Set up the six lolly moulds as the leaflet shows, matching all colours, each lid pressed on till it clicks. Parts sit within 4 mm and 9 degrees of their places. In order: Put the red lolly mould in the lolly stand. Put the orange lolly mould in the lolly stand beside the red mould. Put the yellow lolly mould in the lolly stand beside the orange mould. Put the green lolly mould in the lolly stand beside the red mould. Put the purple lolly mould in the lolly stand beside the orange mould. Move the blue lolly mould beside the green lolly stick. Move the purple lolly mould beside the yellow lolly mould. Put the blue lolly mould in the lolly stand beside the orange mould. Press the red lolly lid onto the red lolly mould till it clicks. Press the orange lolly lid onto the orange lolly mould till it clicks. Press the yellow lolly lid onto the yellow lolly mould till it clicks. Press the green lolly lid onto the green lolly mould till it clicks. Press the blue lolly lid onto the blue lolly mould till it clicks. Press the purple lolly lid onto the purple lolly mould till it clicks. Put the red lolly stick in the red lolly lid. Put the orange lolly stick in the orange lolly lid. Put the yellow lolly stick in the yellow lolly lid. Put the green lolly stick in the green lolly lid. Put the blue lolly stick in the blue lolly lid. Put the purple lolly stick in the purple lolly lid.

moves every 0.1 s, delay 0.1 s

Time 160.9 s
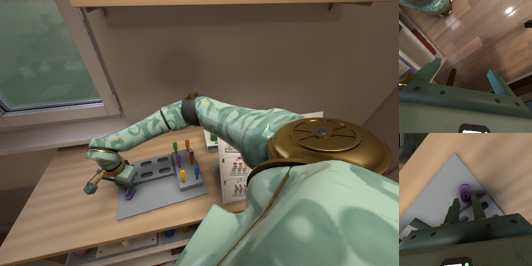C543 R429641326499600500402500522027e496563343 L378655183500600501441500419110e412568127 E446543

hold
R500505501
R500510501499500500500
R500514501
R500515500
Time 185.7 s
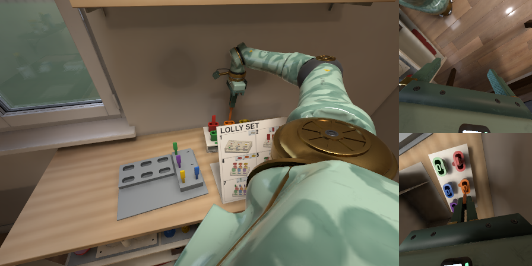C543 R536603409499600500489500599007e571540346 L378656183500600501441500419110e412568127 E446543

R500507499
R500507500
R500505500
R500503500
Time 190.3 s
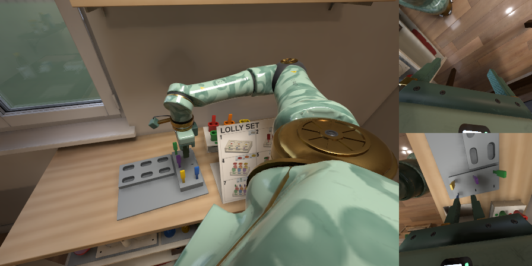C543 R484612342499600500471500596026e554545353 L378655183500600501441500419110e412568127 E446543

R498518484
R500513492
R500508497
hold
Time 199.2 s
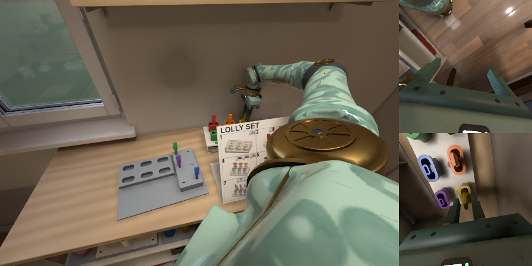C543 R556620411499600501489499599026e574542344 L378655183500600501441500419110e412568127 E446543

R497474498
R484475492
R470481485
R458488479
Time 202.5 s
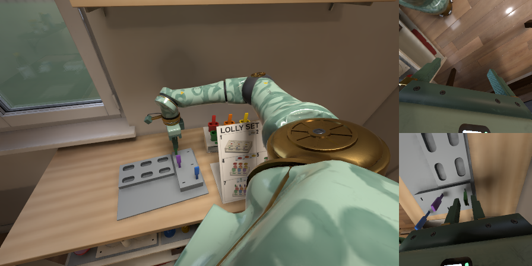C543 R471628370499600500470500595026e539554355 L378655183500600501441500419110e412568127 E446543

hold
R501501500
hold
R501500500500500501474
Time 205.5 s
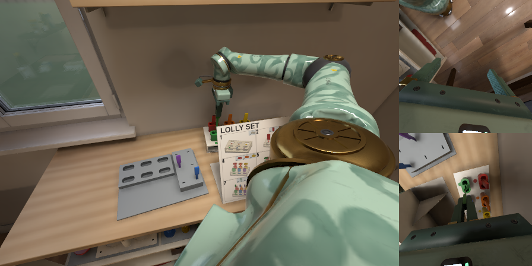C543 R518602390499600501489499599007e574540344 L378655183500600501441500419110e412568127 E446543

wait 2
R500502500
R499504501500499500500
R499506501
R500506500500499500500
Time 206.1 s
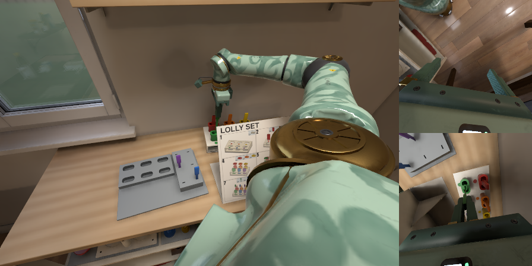C543 R517603390499600501488499599007e573540345 L378655183500600501441500419110e412568127 E446543

R500506500
R500506500
R500505500
R500504500
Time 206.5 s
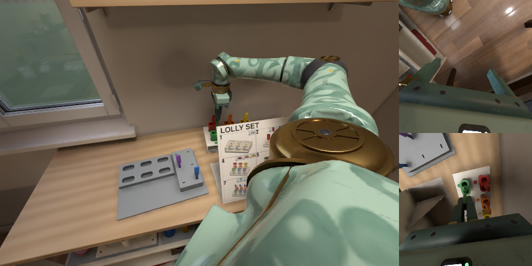C543 R517606390499600501487499599007e573540345 L378655183500600501441500419110e412568127 E446543

hold
R501501499
hold
hold
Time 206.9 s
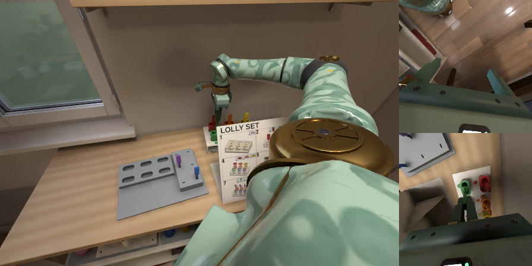C543 R518607390499600501487499599007e573540345 L378655183500600501441500419110e412568127 E446543

R500504500
R500511500
R500520500
R500525500
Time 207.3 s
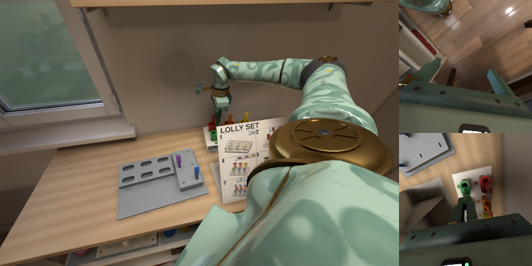C543 R518610390499600501487499599007e573541345 L378655183500600501441500419110e412568127 E446543

R500524500500499501500
R500519500
R500513500500500500500
R500508499
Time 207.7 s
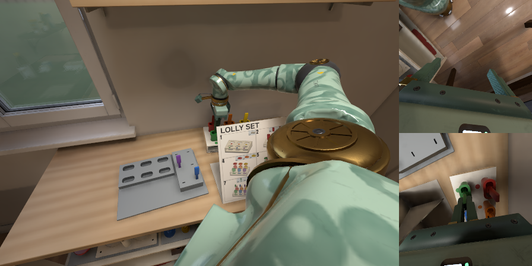C543 R517620390499600500486500599007e571542346 L378655183500600501441500419110e412568127 E446543

hold
hold
hold
R500500500500500500519
hold
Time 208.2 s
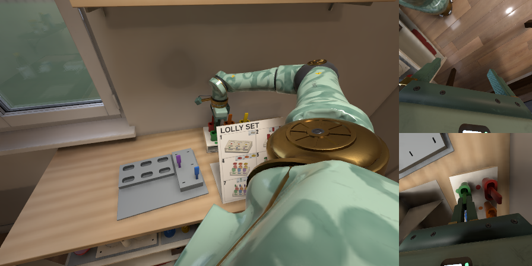C543 R517621390499600500487500599007e570543346 L378655183500600501441500419110e412568127 E446543

hold
hold
hold
R500495500
R500489500
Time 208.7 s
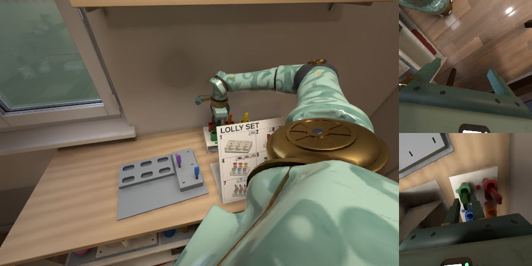C543 R517621390499600500487500599026e570543346 L378655183500600501441500419110e412568127 E446543

R501480500
R498474500
R485476497
R469482493
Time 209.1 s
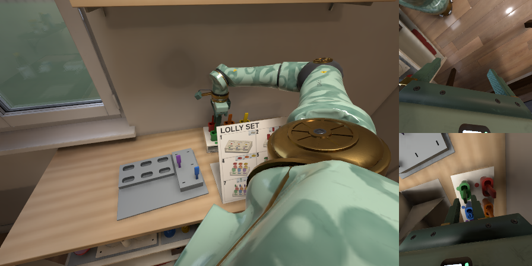C543 R517614390499600500487499599026e572541346 L378655183500600501441500419110e412568127 E446543

R458489486500498500500
R454493477500497500500
R457497468500496500500e480502509
R463499461500495500500
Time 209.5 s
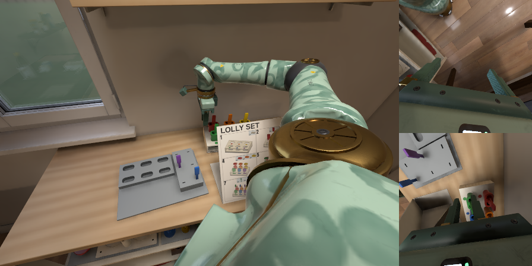C543 R501608384499600500484500599026e564543349 L378655183500600501441500419110e412568127 E446543

R472502454500495500500
R482506449500495500500
R493509447499495500500
R502511447499495500500
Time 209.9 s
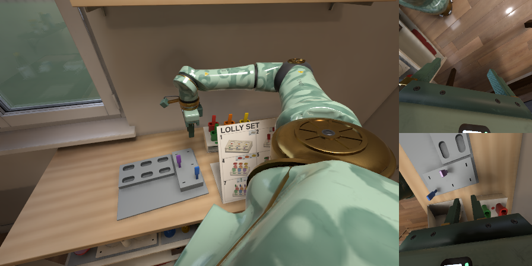C543 R488609365499600501477499597026e558544352 L378655183500600501441500419110e412568127 E446543

R512514450499496500500
R517516455499497501500
R518516466499498501500
R515514478
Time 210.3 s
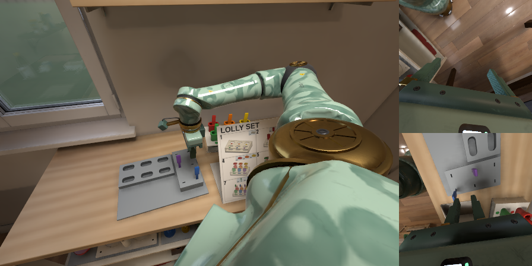C543 R491615344499600500471500596026e562545350 L378655183500600501441500419110e412568127 E446543

R509511489
R504508496
R501504499
hold
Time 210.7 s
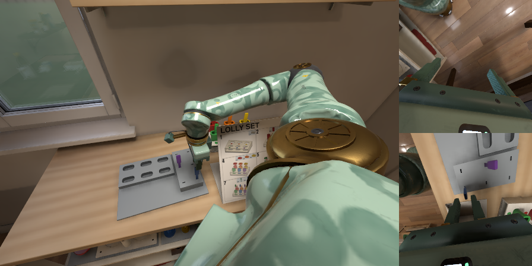C543 R495620338499600500471500596026e564546349 L378655183500600501441500419110e412568127 E446543

hold
R500506499
R499513499500501499500
R499518499
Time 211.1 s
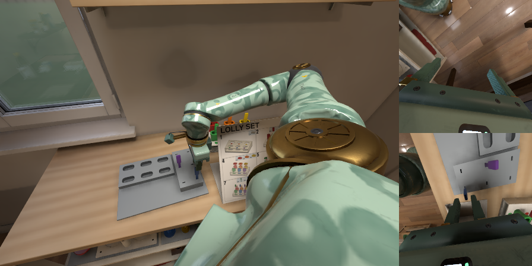C543 R495621338499600499471500596026e564546349 L378655183500600501441500419110e412568127 E446543

R500519500500500500500
R501516500
R500510500
hold
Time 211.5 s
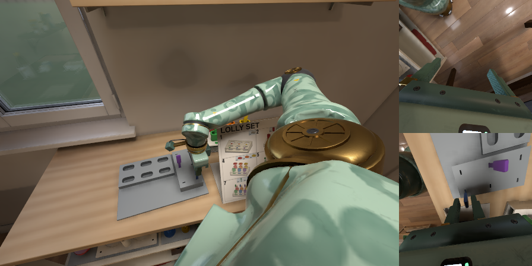C543 R495629337500600499471501596026e562549350 L378655183500600501441500419110e412568127 E446543

hold
R500499500500500500474
hold
hold
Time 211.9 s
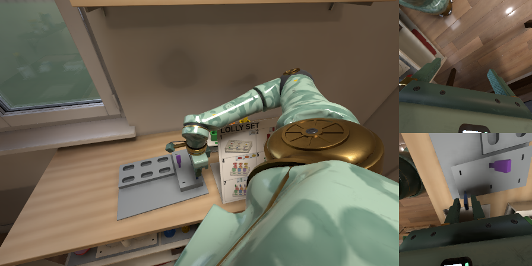C543 R495630337500600499471501596020e561549350 L378655183500600501441500419110e412568127 E446543

hold
hold
R501500499
hold
hold
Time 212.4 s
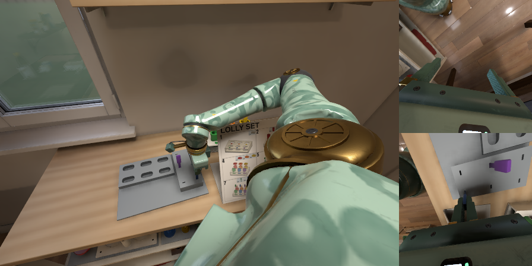C543 R495630337500600499471500596007e561549350 L378655183500600501441500419110e412568127 E446543

R500500500
R500499500
R500494500
R500487500
R501477500
R501469501
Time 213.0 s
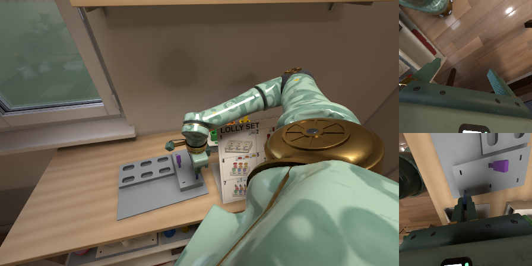C543 R495627337499600499471501596007e562549350 L378655183500600501441500419110e412568127 E446543

R499462504
R497458510
R495457519499501500500
R495459527499502500500
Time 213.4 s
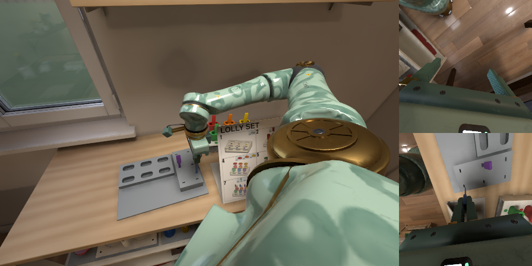C543 R494612340499600500471500596007e565544349 L378655183500600501441500419110e412568127 E446543

R496464534500503499500
R499467540501503499500
R504472544501503500500
R510477545500504500500
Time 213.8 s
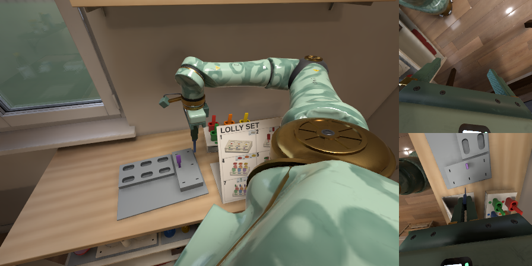C543 R493596354499600499474501597007e565541349 L378655183500600501441500419110e412568127 E446543

R516481545500504500500
R522486545501504499500
R528491542502504499500
R533495539501504500500
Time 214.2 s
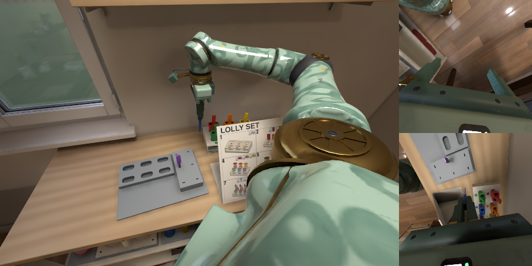C543 R499587373499600499480501598007e567540348 L378655183500600501441500419110e412568127 E446543

R539500534501504500500
R543505530501504499500
R545510523501503499500
R546515516501502500500
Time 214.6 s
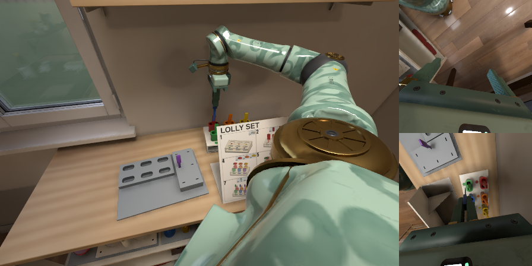C543 R515587388499600500486500599007e573538345 L378655183500600501441500419110e412568127 E446543

R543520509501502500500e522501486
R537523504e518503488
R525522501
R514519500
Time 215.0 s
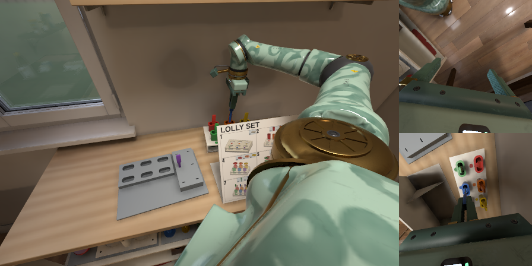C543 R534595393500600500488499599007e582538339 L378655183500600501441500419110e411567126 E446543

R506514499
R502508499
R501504499
hold
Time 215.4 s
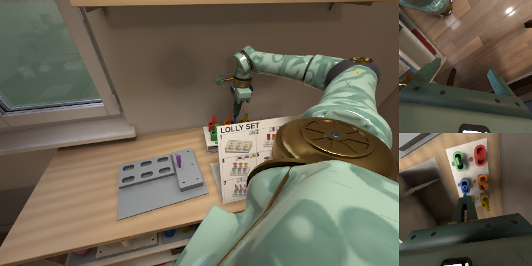C543 R538602393500600501488499599007e584538337 L378655183500600501441500419110e412568127 E446543

hold
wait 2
R500502500
R501505499
R502507499
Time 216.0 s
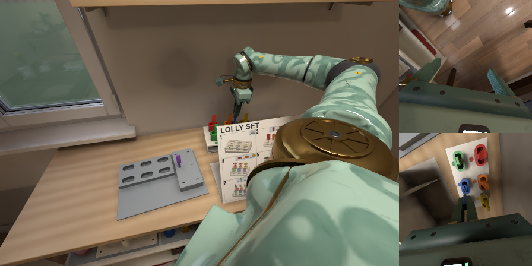C543 R538602392500600501488499599007e584538337 L378655183500600501441500419110e412568127 E446543

R501508499
R500507500
R500506500
hold
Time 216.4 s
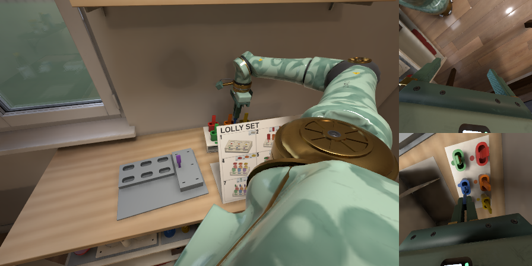C543 R538606392500600501488499599007e583539337 L378655183500600501441500419110e412568127 E446543

hold
hold
R500505500
R500511500
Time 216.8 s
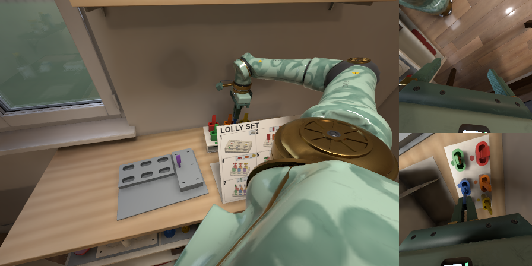C543 R538607392500600501488499599007e583539337 L378655183500600501441500419110e412568127 E446543

R500520500
R500525499
R500524500
R500519500
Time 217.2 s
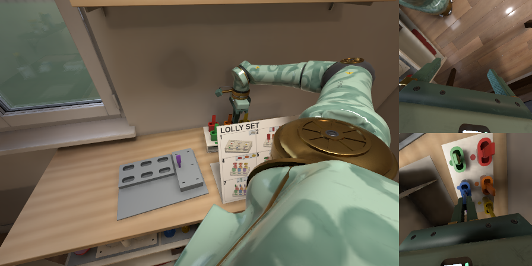C543 R538615392500600500489500599007e582539338 L378655183500600501441500419110e412568127 E446543

R500513500
R500508500
hold
hold
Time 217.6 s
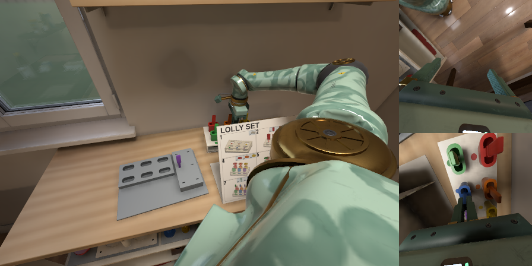C543 R538621392500600501489499599007e580540340 L378655183500600501441500419110e412568127 E446543

hold
R500501500499500500519
hold
hold
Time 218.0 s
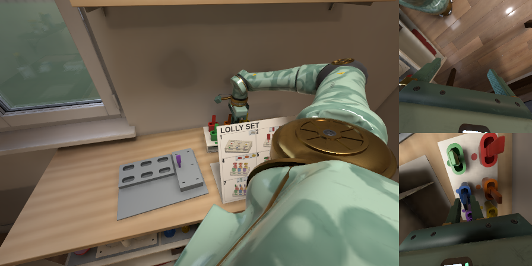C543 R538621392500600500489500599026e580540340 L378655183500600501441500419110e412568127 E446543

hold
R500498500
R500495500
R500490500
R501481499
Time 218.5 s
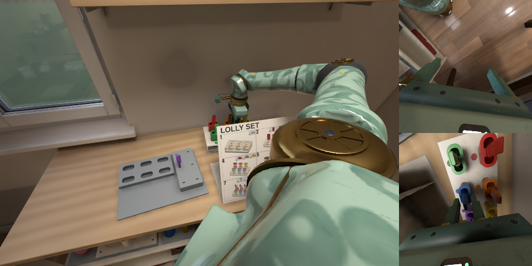C543 R538621392500600500489500599026e580540340 L378655183500600501441500419110e412568127 E446543

R499472498
R488468491
R474468483
R464473476500498500500
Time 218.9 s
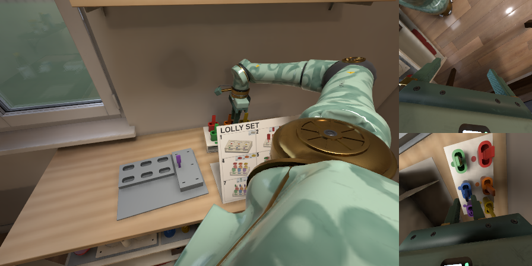C543 R536610391499600500488500599026e582539338 L378655183500600501441500419110e411568127 E446543

R459480472500497500500
R456487470500496500500
R455491469499496500500
R454494468499495500500
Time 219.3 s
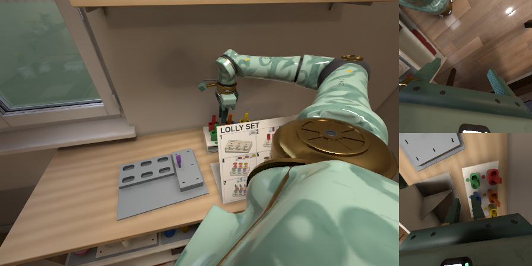C543 R519601380499600501485499599026e579538340 L378655183500600501441500419110e412568127 E446543

R455496469500495500500
R455501469500495500500
R454505469499495501500e467503518
R456512470499495501500
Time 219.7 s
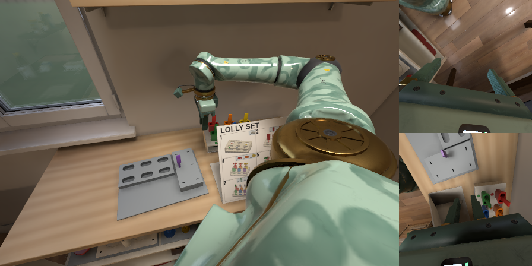C543 R499599366500600501477499597026e568541347 L378655183500600501441500419110e412568127 E446543

R459517472500496501500
R465528475500497500500
R473534481500498500500
R483533489
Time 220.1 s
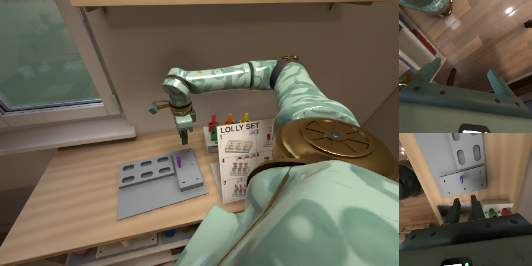C543 R481607354500600500472500596026e553543354 L378655183500600501441500419110e412568127 E446543

R493527495
R498518499
R500511500
R500505500500499501500
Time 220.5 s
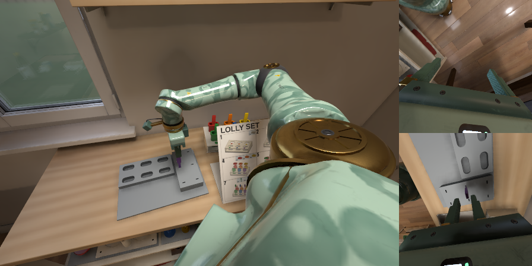C543 R476619351500600500471500596026e546548355 L378655183500600501441500419110e412568127 E446543

hold
R501499500
hold
hold
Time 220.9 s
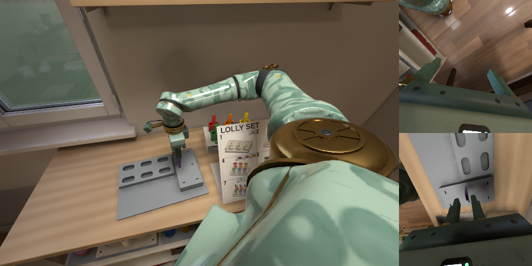C543 R476620351499600500470500595026e547548355 L378655183500600501441500419110e412568127 E446543

hold
R500506501500501500500
R501512501
R501517501
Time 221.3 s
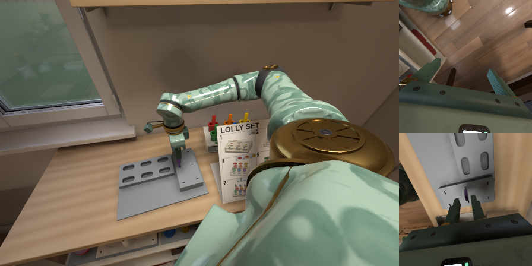C543 R476622351499600500471500596026e546549355 L378655183500600501441500419110e412568127 E446543

R500520500
R500515499
R500509499
R500504500
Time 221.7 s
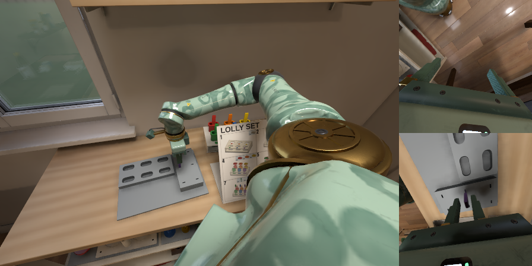C543 R476629351499600500471500596026e545551354 L378655183500600501441500419110e412568127 E446543

hold
hold
R501499500500500500474
hold
hold
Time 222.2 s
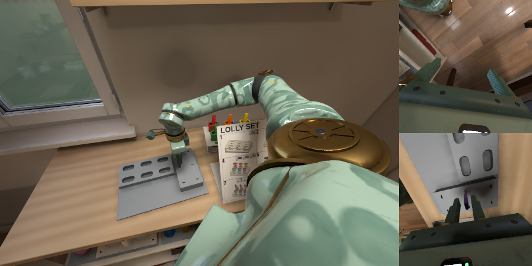C543 R476630351499600500471500596020e545552354 L378655183500600501441500419110e412568127 E446543

R500500499
hold
hold
R500500500
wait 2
R500494500
R500486500
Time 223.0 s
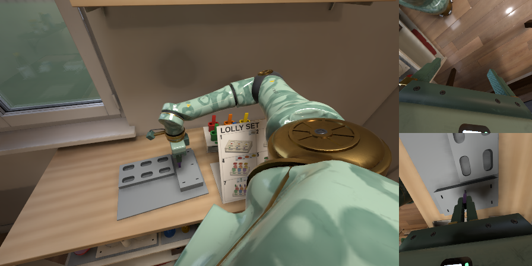C543 R476630351499600500471500596007e545552354 L378655183500600501441500419110e412568127 E446543

R501477500
R502469501
R508463504
R516460508
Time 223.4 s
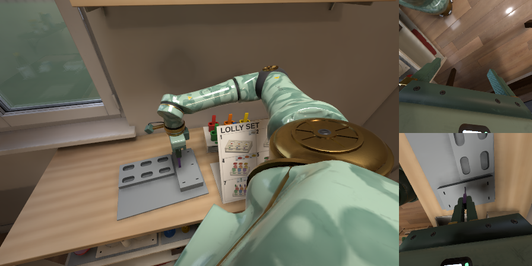C543 R477620352499600500471500596007e547548354 L378655183500600501441500419110e412568127 E446543

R527463513499501500500
R535468518499502500500
R540473521500502499500
R543477523500503499500
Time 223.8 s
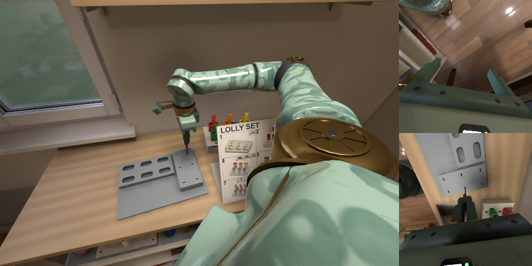C543 R487605357498600499472500596007e559542351 L378655183500600501441500419110e412568127 E446543

R544480524500504499500
R545482524500504499500
R545484524500504499500
R546486524500504499500
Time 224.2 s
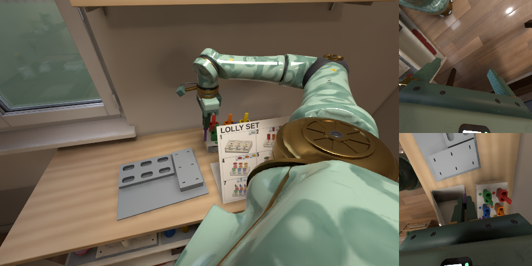C543 R506595367499600500477500597007e575539344 L378655183500600501441500419110e412568127 E446543

R547488525500504500500
R547491525500504500500e521501483
R547493526501504499500
R547496525501504499500
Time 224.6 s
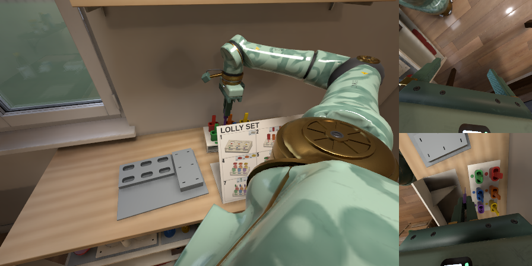C543 R526590378498600500483500598007e585538336 L378655183500600501441500419110e412568127 E446543

R548500525500504499500
R546505525500503499500
R543513524
R536520520501501499500e503504497
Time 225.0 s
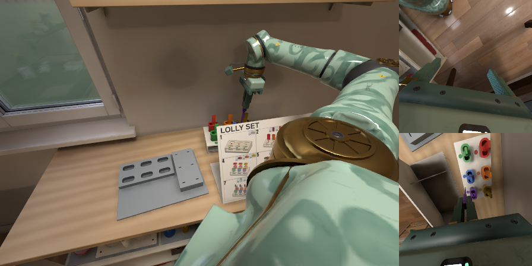C543 R546590388499600500488500599007e590537331 L378655183500600501441500419110e412568127 E446543

R524522513e501505499
R513520507e501505499
R505515503
R501509501
